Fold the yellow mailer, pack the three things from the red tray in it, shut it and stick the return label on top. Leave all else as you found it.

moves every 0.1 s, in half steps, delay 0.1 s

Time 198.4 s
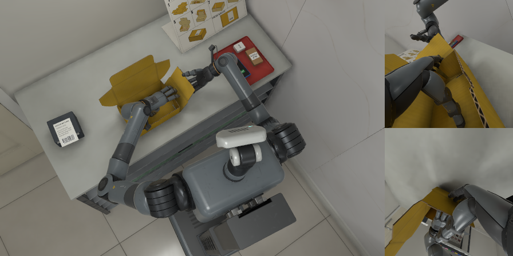C570 R504863434407491465492600495096t517487622i529606623m506607625r482608621e593843370 L484888415522594526425533442096t516531610i531378611m506376612r480378611e440829306

Lt500492505i500503502m500502501
Lt500490506i500504502m500502501r500502501
Rr500498500 Lt501495503i500501501m500500501r500500501
Lt501497502i500499500m500499500r500499500
Lr500501500
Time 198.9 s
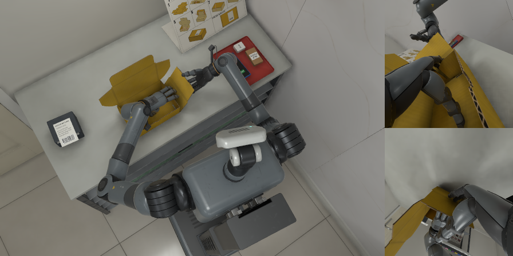C570 R504863434407491465492600495096t517487622i529606623m506607625r482607621e593843370 L483888415521594526425533442096t516529612i531380614m506377614r481379612e440829306

Li500499500r500502501
Rr500499501 Lt500496503r500501500
hold
hold
Lm500501501r500499500
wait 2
Lr500501500
Lt500496504
hold
Li501500500r500499500
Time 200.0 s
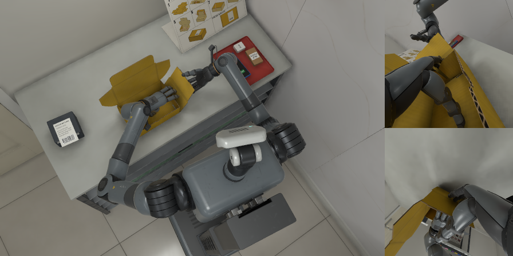C570 R504863434407491465492600495096t517487622i529606623m506607625r482607621e593843370 L484888415522594526425533442096t516530611i531380614m506378614r481380612e440829306

hold
Lm500501500
Lr500501500
hold
Rr500498500
Lr500499500
Lm500499500
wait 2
Lr500501500
Lt500496503
hold
Lr500499500
Rr500499501
